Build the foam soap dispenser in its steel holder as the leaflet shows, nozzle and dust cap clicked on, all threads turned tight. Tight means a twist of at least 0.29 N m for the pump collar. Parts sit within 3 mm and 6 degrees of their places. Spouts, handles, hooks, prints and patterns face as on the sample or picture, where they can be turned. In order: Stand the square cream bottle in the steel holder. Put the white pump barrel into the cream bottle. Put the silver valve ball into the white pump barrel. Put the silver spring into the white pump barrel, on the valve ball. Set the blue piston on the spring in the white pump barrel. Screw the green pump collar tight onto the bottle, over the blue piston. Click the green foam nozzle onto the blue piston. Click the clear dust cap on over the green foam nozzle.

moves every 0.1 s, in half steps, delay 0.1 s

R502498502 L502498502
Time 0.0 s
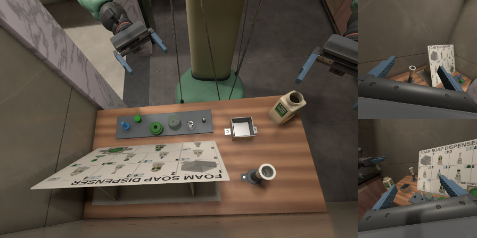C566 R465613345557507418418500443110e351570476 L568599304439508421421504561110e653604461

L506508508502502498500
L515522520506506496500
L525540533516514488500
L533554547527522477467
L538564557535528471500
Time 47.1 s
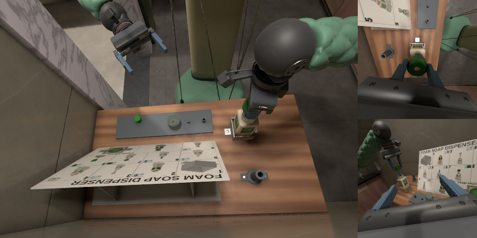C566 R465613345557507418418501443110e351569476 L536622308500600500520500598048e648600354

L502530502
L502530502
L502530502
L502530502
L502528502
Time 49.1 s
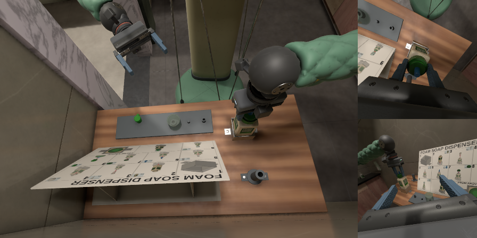C566 R465614345557507418418501443110e351569476 L536635308500600500600500502048e657583342

L500500500498616502500
L500500500498616502500
L500500500498616502500
L498500500500616502500
L498500502500616502500
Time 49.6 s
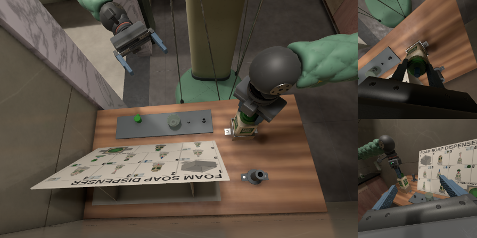C566 R465613345557507418418501443110e351569476 L536635308501600500553500415048e659571331

L498500502498616502500e499454464
L498500502500616502500
L498500502500614502500
L498500504500616502500
L498500504500616502500
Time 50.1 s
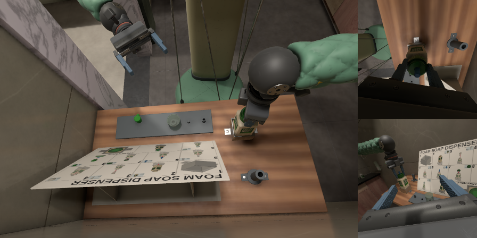C566 R465614345557507418418501443110e351569476 L536635308501600500455500411048e659560323

L498500504502616502500e493454466
L498502504502614502500
L498502504502614502500
L500500504500614502500
L500500504500616502500
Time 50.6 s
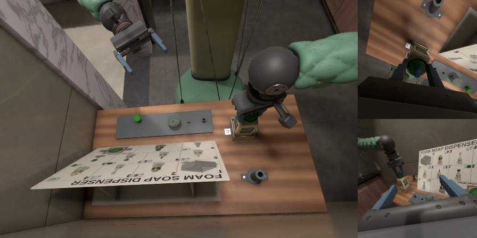C566 R465614345557507418418501443110e351569476 L536635308500600499400500494048e657548315

L500500504502614500500
L500500504502616500500e481454466
L502500502500614500500
L502500502500608500500
L502500502500590500500
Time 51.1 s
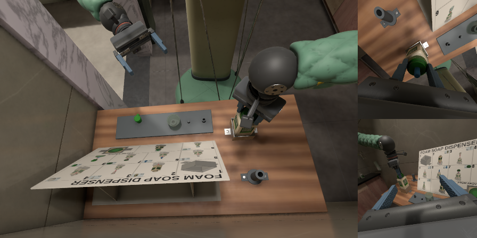C566 R465614345557507418418501443110e351569476 L536636308500600500442500581048e654537308

L502500502500564500514
L504500502500534500500
hold
hold
L500496502500492500500
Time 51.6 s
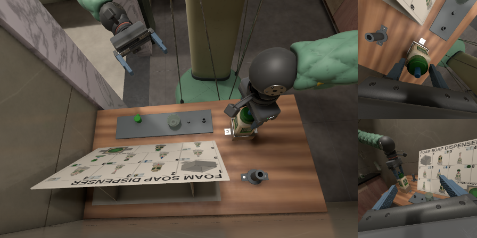C566 R465613345557507418418501443110e351569476 L536636308500600500469500595062e653534306

L500498502500464500500
L500498502500430500500
L502498502500404500500
L502498502500390500500
L504500502500388500500e509538522
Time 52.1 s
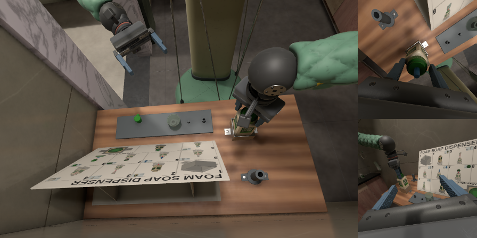C566 R465613345557507418418501443110e351569476 L536636308500600500419500558062e655542311

L504500502500386500500
L502498502500386500500
L500498502500384500500
L502498502498388500500
L502498502498384500500
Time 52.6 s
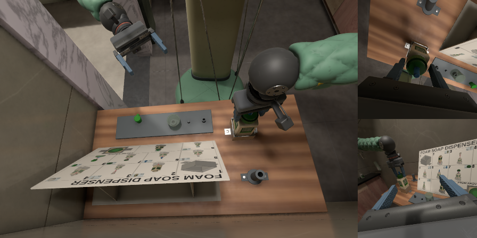C566 R465613345557507418418501443110e351569476 L536636308500600500408500460062e658553318

L502498502500388500500
L502498502500388500500e501538524
L502498500500388500500
L502498500500386500500
L502500502500386500500
